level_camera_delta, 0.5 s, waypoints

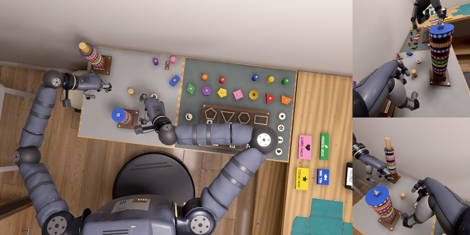R -137 1229 118, -50 87 -1, -2 0 100, 42, tips 16 7 120, 15 86 121, 7 44 67, -10 41 58, -22 39 53. L -316 1308 190, 18 94 -29, -93 6 -37, 30, tips 16 -15 111, 16 -77 110, 6 -43 74, -10 -40 65, -21 -39 59. Base. Camera 1458, 0 100 7, 100 0 0

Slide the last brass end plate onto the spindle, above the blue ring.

R609547530500535499503t500499501i500502501m500500507r500500506l500500505 L557523516518535504495t500498498i501502498m500500499r500500499l500500500 B500500500
